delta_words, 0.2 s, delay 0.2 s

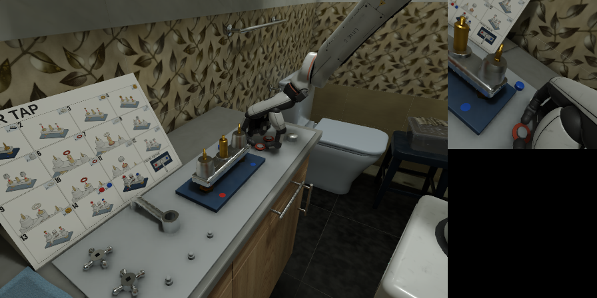R 108 439 736, -6 99 -12, -91 -1 40, 17, tips 23 37 154, 25 88 157, 9 63 91, -14 60 82, -31 58 74. Base. Camera 453, -1 52 86, 100 2 0

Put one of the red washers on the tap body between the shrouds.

R right 1 up 30 near 1 ccw 2 close 14t500500500i501496498m500500500r500501499l501500500 B500500500
